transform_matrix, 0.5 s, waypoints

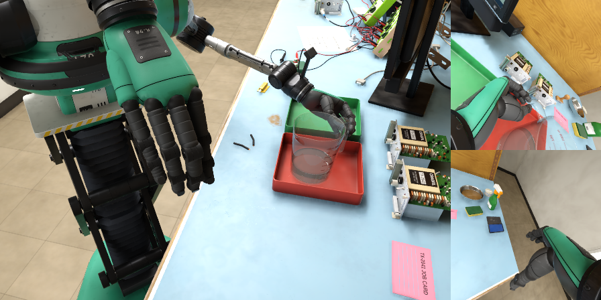R 553 9 1297, 0 0 -100, 100 0 0, 96, tips 15 -12 123, 21 106 124, 4 106 125, -13 107 122, -28 104 102. L 364 526 1008, 92 -28 -29, -20 -94 28, 4, tips 15 -41 124, 21 -58 125, 5 -62 124, -13 -64 121, -28 -59 109. Camera 866 -110 1557, -67 39 -63, 51 86 -1
right matrix: -0.001 1.000 -0.001 0.553 1.000 0.001 -0.001 0.009 -0.001 -0.001 -1.000 1.297; gripper: 0.096; thumb: 0.015 -0.012 0.123; index: 0.021 0.106 0.124; middle: 0.004 0.106 0.125; ring: -0.013 0.107 0.122; little: -0.028 0.104 0.102
left matrix: 0.348 -0.202 0.915 0.364 0.198 -0.939 -0.283 0.526 0.916 0.280 -0.287 1.008; gripper: 0.004; thumb: 0.015 -0.041 0.124; index: 0.021 -0.058 0.125; middle: 0.005 -0.062 0.124; ring: -0.013 -0.064 0.121; little: -0.028 -0.059 0.109

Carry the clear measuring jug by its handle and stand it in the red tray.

right matrix: -0.001 1.000 -0.001 0.553 1.000 0.001 0.000 0.009 0.000 -0.001 -1.000 1.297
left matrix: 0.348 -0.202 0.915 0.364 0.151 -0.951 -0.268 0.525 0.925 0.232 -0.301 1.007; gripper: 0.000; thumb: 0.029 -0.070 0.108; index: 0.020 -0.047 0.120; middle: 0.005 -0.053 0.120; ring: -0.013 -0.058 0.119
